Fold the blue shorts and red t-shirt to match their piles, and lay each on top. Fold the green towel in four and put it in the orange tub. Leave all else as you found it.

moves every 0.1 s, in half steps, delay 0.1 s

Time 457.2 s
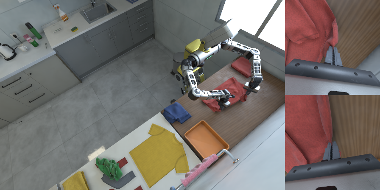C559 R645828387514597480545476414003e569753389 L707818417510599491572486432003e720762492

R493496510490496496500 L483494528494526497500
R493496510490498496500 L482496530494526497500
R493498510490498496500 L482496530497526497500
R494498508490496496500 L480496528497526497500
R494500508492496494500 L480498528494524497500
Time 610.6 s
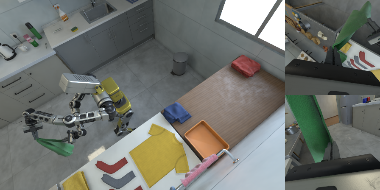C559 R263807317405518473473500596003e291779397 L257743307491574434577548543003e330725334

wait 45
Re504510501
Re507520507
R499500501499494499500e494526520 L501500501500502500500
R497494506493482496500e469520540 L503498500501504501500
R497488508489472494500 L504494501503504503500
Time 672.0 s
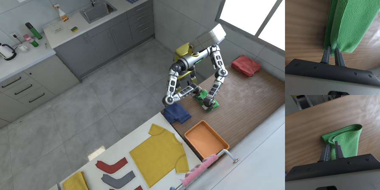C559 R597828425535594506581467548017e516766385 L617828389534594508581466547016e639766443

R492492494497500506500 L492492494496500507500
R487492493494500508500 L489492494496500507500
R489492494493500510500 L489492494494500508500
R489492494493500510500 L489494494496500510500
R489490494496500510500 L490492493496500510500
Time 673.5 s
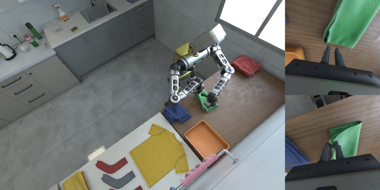C559 R593815422515599495586490550017e527758381 L614815386515599496586489550016e651761445

hold
hold
hold
R500500500500500500492 L490508499499500499512
L482514496496500499524
L477516494496500499500
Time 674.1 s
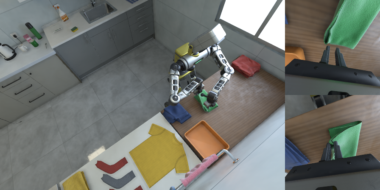C559 R593815422515599495586490550008e527758381 L612816386515599496586489550034e650762445

R500500500500500500495 L482516496496500499500
L487520499
L494524500
R503504503 L500528500
R506508503499502499500 L501528501
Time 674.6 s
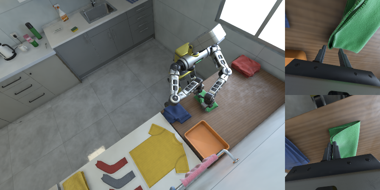C559 R593815422515599495586490550005e527758381 L609821385515599494586490550040e647764444

R507512504 L500528503
R507512504499500499500 L499528501
R507512504497500497500 L500526500
R507510504 L500524500499500499492
R506510506499502499500 L499516501
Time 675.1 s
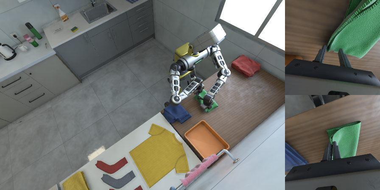C559 R595818424516598493586490550005e530760381 L609829386515599493586490550040e646768445

R506510503499502499500
R504508501 L500500500
hold
hold
L500500500500500500490
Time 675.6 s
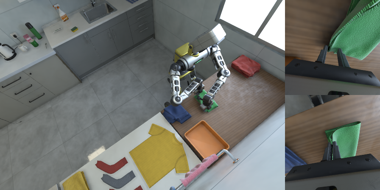C559 R596820424517598492586489550005e532762381 L609831386516598493586490550032e645769445

L500500500500500500490
hold
hold
L500500500500500500494
hold
L500500500500500500493
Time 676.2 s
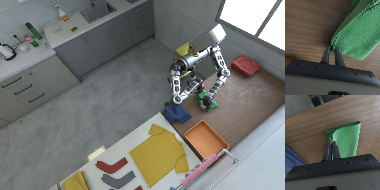C559 R596820424517598492586489550005e532761381 L609831386516598493586490550016e645769445

hold
hold
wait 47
L500500500500500500495
hold
hold
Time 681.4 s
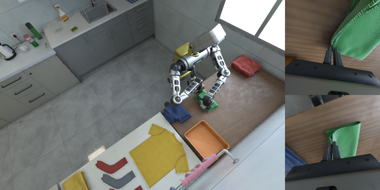C559 R596820424517598492586489550005e532761381 L609831386516598493586490550003e645769445

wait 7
R501498504 L508492503503500500500
R506496508503500500500 L516482507e518482499
R508494511504500501500 L523476508503500500500e524484501
R508492511506500500500 L527472510e527484501
R510492513506500500500 L527470510504500499500e525488506
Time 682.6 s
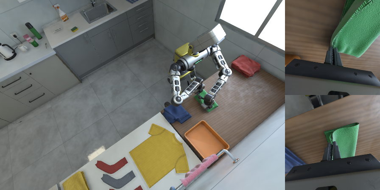C559 R597819426516598493586489550005e534762381 L612827387516599494586489550003e649767445

R511492514506498500500 L530470513e527486504
R514490514506498500500 L530468513504500499500
R514490514506500500500 L531468514
R514490514 L528474514503500500500
R517490514 L528478514
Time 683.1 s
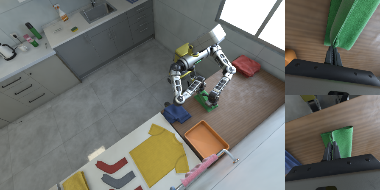C559 R599817429516599498586487550005e538761381 L619820390517599497586487550003e657763447

R521490516 L530480516
R525488517 L534480517501500499500
R531486517501500499500 L535482518
R534484520 L534482520
R535484521 L535484521
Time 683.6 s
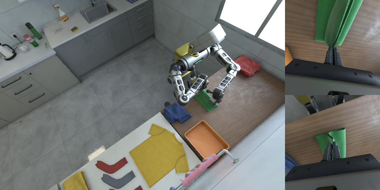C559 R605814433516599499586487550005e547760382 L627814394517599498586486550003e665761451

R535484521 L535486521
R534484520 L533488518
R531486517 L527490516
R521490513 L518492510
R513494507 L511496506
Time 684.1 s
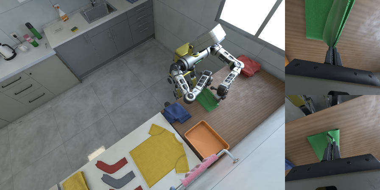C559 R614810439516599499586486550005e560759384 L636810400517599498586486550003e674760456

R503500500501500499500 L500500500
R492504494503500497500 L492504494503500497500
R480508489503500494500 L482508490503500494500
R475512486504500493500 L475510486504502493500
R470514484504500493500 L472514483504500493500e460496475
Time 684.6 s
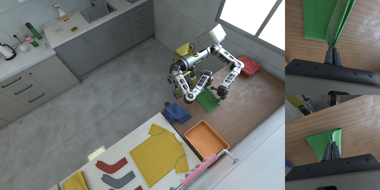C559 R615810439518598501585484550005e557759384 L636810400519598500585484550003e672760455

R467516482504500493500 L467516482503500492500e456494473
R469516483504500493500 L467516482503500492500
R472516483504502493500 L472516483503500494500
R475518486503502494500 L475518486503500494500
R477520486504500496500 L476520487
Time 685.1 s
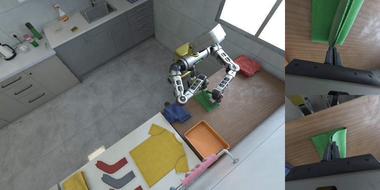C559 R607813434524597504584477549005e541763381 L629814395525597503584477549003e661760448

R479520487 L479520487503502497500
R479522487501500496500 L479522487503500497500
R480522489501500496500 L479522487501500496500
R479520490503500497500 L480520489
R483518492 L486518492500500497500
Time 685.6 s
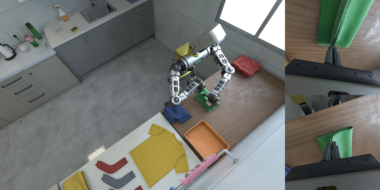C559 R601819431528596506583473549005e529765382 L622819392528596505583473548003e651762445

R489514494500500497500 L489514494
hold
R499502499 L499502499
hold
hold
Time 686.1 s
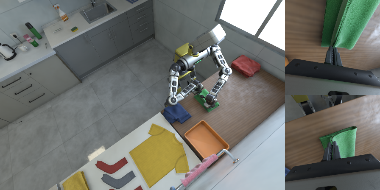C559 R598823429529595506583471549005e523766383 L619823390530595505583471548003e647763444

hold
R494506497504500499500 L496506499
R489512494507500496500 L493512496501500499500
R487514493507500493500 L489514494
R489514494506500494500 L490514496
R489516494 L492516494
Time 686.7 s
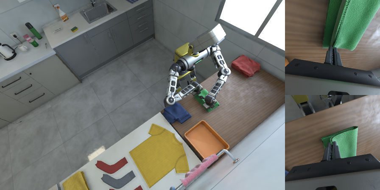C559 R596825428532594510582467547005e518767385 L618825389531595506583470548003e644764444

R487516496501500499500 L492516494
R487516496501500499500 L490516496
R487514496500500500540 L490514496500500500540
R492510497 L494510497500500500540
L499504499500500500539
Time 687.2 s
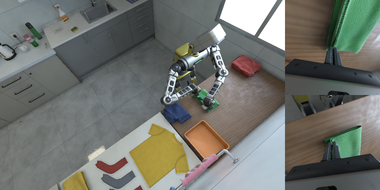C559 R593829427533594511581466547011e512768387 L615829388530595506583470548006e639766443

hold
hold
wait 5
R500498500 L500498500
R500486497499500504500 L499486499497500503500
R501474496496500510500e528480486 L499474499496500507500
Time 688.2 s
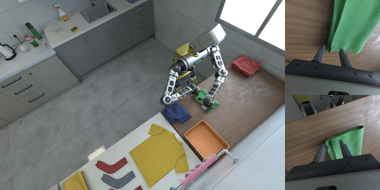C559 R593829426533594511581466547045e511768387 L615829388530595506583471548045e639766443

R503470497494500514500 L499470499496500510500
R501470496494500514500 L499470499496500510500
R501468493494500511500 L499468499494500508500
R503468494494500511500 L499468499494500508500
R503470497494498514500 L499468499494500508500e523484503
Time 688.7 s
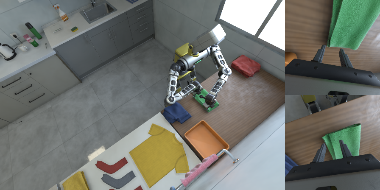C559 R593820425522597506585478548045e519762383 L615820387522597501585480549045e646764444

R501472496493498513500 L499472499494500508500e521482501
R500482497496500507500 L499482499497500506500
R500494500
hold
hold
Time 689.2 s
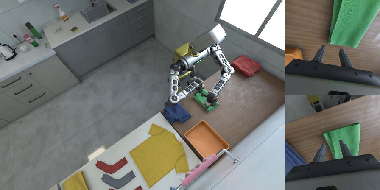C559 R593816424515599503586486550045e526759381 L614816387517598498586486549045e650761444

L514492508499498501508
L527484516496498504522
L538478521494496506500
L544474524494496508514
L547470527494496508500
